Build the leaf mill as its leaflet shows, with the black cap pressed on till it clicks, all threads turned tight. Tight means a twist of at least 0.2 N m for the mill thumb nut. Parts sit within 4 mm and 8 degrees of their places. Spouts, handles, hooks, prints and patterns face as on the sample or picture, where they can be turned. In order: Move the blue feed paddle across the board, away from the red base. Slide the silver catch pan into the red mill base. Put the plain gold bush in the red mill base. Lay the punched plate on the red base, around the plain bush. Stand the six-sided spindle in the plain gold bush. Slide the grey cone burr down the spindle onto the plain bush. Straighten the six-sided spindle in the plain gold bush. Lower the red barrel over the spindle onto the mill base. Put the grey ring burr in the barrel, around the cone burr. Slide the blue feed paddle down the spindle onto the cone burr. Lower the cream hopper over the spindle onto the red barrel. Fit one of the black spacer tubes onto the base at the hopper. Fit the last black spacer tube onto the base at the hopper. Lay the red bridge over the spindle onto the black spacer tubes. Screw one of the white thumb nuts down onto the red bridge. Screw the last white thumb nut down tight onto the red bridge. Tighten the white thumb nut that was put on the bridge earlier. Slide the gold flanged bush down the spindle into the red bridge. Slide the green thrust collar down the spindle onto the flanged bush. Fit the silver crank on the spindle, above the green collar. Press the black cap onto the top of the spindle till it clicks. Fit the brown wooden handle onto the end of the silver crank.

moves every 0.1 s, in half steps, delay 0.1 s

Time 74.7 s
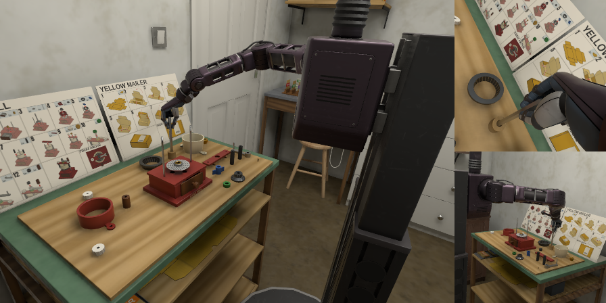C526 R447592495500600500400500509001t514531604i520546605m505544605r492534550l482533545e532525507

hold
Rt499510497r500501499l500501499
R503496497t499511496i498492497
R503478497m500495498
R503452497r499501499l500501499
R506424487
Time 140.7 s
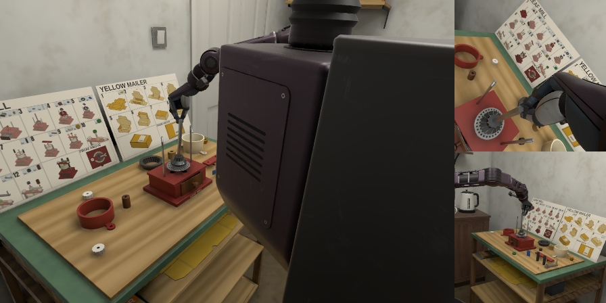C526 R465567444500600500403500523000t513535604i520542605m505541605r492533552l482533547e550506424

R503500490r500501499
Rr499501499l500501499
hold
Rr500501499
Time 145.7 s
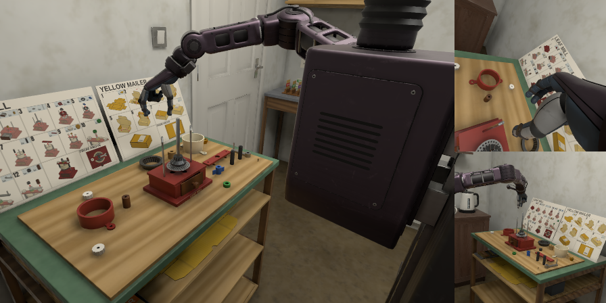C526 R452557430500600500401500489054t512506606i520575607m505571606r491532567l483531556e540501439

Ri498511498m499515499r498554526l492555525
Rt500494499i499506498r500535507l493546507
Rr500518499l499522497
Rr500507499l501508496
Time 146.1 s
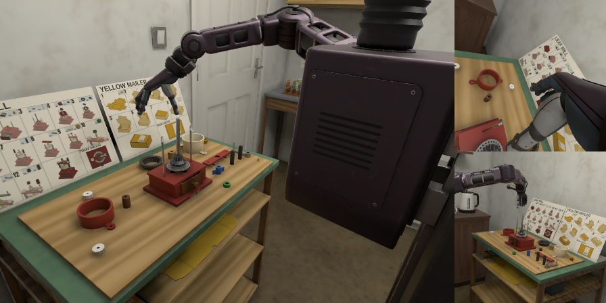C526 R452557430500600500401500489081t512490603i517587605m504589606r489585603l475582589e540501439

Rl501505497
R495498490500498503500t500514501i500491500m500490499r500490499l501492503
R483498477499496507500t500516501i500489500m500488499l500489504
R467504461500494513500i500490500m500489500r500489499l500488503
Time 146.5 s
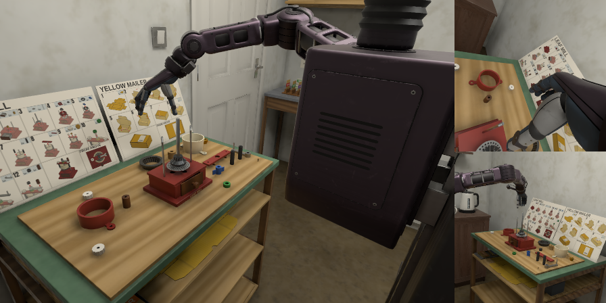C526 R451557429498600500401498489073t512497605i517581606m504584605r489583602l477579590e540501439

R452520445497492519500t500511500i500490500m500487501r500488500l499495500
R443538438496490523500t500506500i500496500m500489500r500493500
R440552435496488526500t500505500i500496500m500495500r500494500e452532485
R443560438496490526500i500497500m500497500r500496500l500500499
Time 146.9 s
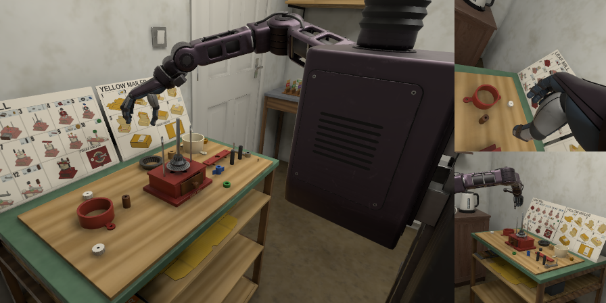C526 R441562419486599497403485483047t512510605i517571606m504569605r489571602l477570592e534504438

R446568440496490526500t500506500m500498500
R452576445493488526500t500501500
R457584452493488526500t501508499i500496499m500497499
R463590460493488526500t500498500i500499500m499500500
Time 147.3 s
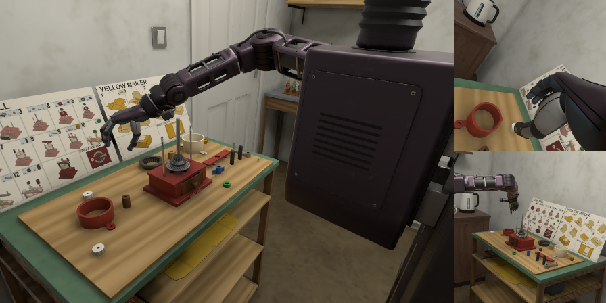C526 R430576408469595492408468476041t512514605i517568606m504567605r489568602l477569591e525514434

R469596468493488526500m500501500
R477598475492490525500
R486596483493490523500
R492580491494492519500
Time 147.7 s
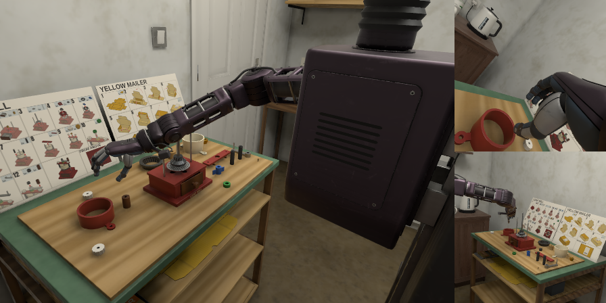C526 R424595401455588484417452471042t512512605i517567606m504567605r489568602l477569591e521537430

R498560496497496513500
R500536497
R501516498
hold
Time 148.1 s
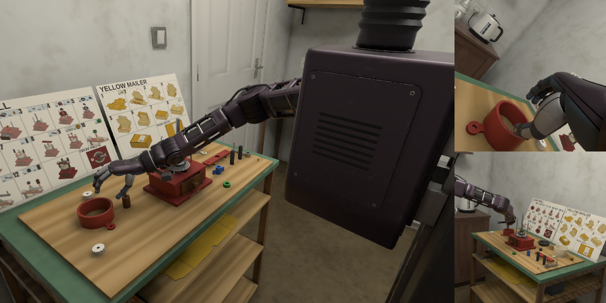C526 R423606401449584480422445470043t512512605i517567606m504568605r489568602l477569591e519547425

hold
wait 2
R501518498t500505500i500495500m500495500r500495500l500494500
R504538501
R504552501t500505500i500494500m500495500r500495500l500494500
